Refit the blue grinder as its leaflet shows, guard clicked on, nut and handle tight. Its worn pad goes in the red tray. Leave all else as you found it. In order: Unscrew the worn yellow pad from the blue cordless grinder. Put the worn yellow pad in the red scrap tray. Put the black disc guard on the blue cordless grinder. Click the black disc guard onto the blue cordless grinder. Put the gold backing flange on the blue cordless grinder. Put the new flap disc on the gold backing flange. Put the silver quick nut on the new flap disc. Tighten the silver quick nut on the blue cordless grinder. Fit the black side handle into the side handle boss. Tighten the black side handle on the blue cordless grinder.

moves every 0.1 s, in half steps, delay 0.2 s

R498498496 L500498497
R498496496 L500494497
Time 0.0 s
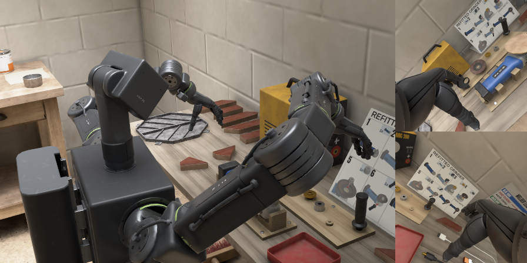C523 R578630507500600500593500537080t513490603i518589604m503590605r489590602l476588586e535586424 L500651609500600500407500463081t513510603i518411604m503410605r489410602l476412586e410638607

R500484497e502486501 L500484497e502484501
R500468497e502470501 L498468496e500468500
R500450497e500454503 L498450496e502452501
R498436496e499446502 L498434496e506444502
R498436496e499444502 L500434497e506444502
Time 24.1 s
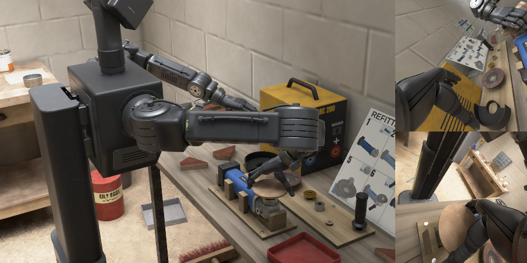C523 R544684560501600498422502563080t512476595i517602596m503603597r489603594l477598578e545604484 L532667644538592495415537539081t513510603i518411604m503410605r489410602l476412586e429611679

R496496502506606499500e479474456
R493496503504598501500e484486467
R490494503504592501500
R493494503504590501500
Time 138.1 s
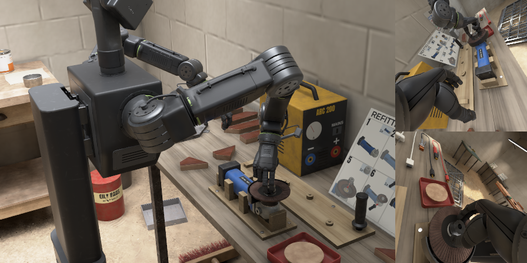C523 R544679560500600500472500404034t513516604i520562605m505562605r492533556l482533550e543585530 L507665640500600500416500554062t513498604i517424605m503423605r490423602l477424591e422599679

Rt500504500i500496500m500496500
Rt500499500i500499500m501500500
Rt500506498i499497499m500497499r500500499l500500499
Rt501515496i499493498m500493498r500500497l501500498
Rt502520494i499490497m499490496
Rr500500497l501500498
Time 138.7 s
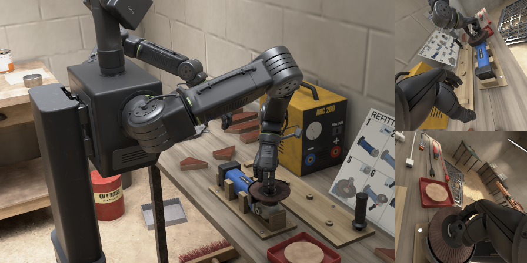C523 R544679560500600500472500404023t513522604i520557605m505558605r492533555l482533550e543585530 L507665640500600500416500554062t513498604i517424605m503423605r490423602l477424591e422599679

R497498498500502500500t502519494i499489497m500490496l501500498
R497498498500504500500r500500498l500500498
R497498498500512500500r500500498l500500498
R497498498500522500500i498491498r500500498l500500498
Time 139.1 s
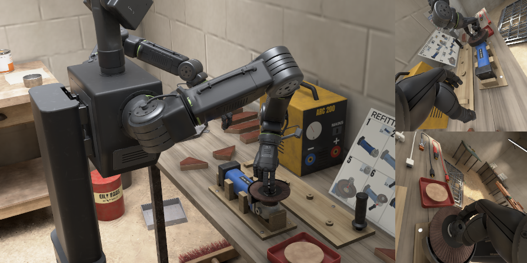C523 R544679560500600500471500404021t513523604i521555605m505557605r492533552l483533547e543585530 L507665640500600500416500554062t513498604i517424605m503423605r490423602l477424591e422599679

R500498497500542500500e505508489
R500498497500562500500r500501498l500501498
R500500497500592500500e513514465
R500500497501616498500e522530435
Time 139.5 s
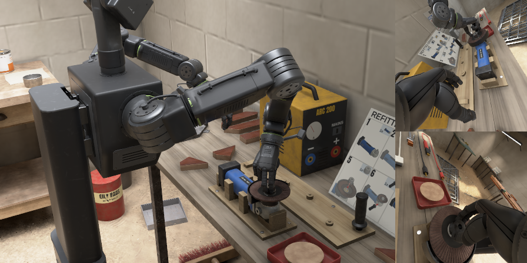C523 R544679560500600500453500412021t513523604i520556605m506558605r492533549l482533545e544586528 L507665640500600500416500554062t513498604i517424605m503423605r490423602l477424591e422599679

R500500497500634500500e526546404
R500500497502644501500i498490497r500501499l500501499e525560374
R500500497502646501500e516570352
R500500497502648501500e502568345
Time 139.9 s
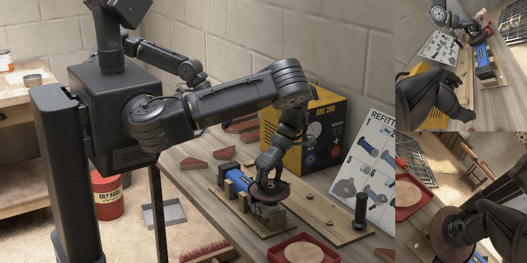C523 R544679560501600500408500461021t513523604i520556605m506557605r492534548l482534543e548592515 L507665640500600500416500554062t513498604i517424605m503423605r490423602l477424591e422599679

R500500497500648500500e487570342
R500500497500648500500m499490497r499501499
R500500497502648501500
R500500497503648500500e460504384
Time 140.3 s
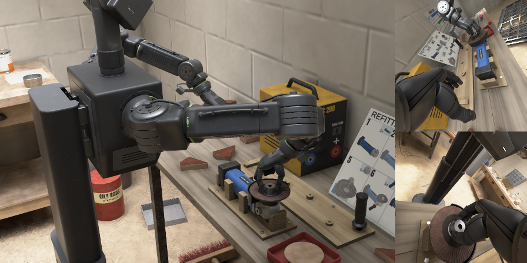C523 R544679560501600499408501540021t513523604i520556605m505557605r492535547l482535543e547602491 L507665640500600500416500554062t513498604i517424605m503423605r490423602l477424591e422599679

R500500497503636500500e463500410
R500500497503624500500
R500500497503612500500e474498450
R497500498503606500500e476522454
